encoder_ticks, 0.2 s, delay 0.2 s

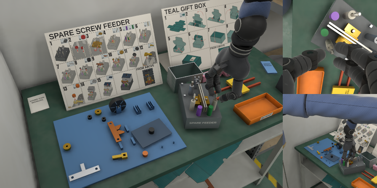R joints 88 72 -117 125 -62 -21 152, 532 -429 145, 10 1 -99, 97 -22 10, 14, tips 0 -19 176, 15 18 178, -15 17 178. Torso joints 897. Base. Camera 268 198 734, 52 -51 -69, -69 -72 0
3046,2862,719,3473,1348,1806,3773,14,0,-19,176,15,18,178,-15,17,178,897,0,0,2048

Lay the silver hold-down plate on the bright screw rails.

3082,2873,733,3495,1303,1833,3796,15,0,-19,176,15,19,178,-15,18,178,900,0,0,2048
